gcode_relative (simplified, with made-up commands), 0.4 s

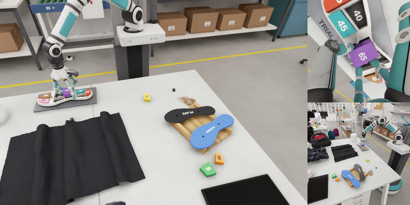R 429 -486 74, 0 1 -100, 14 -99 -1, 53, tips 0 -31 147, 104 -34 136, 21 29 147, -21 29 147, -104 -34 137. Base. Camera 1434 -246 765, -72 22 -66, 27 96 2

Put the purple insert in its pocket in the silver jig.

G91 G1 X-0.3 Y-0.2 Z-13.2 A0.0 B0.0 C0.0 S37.8
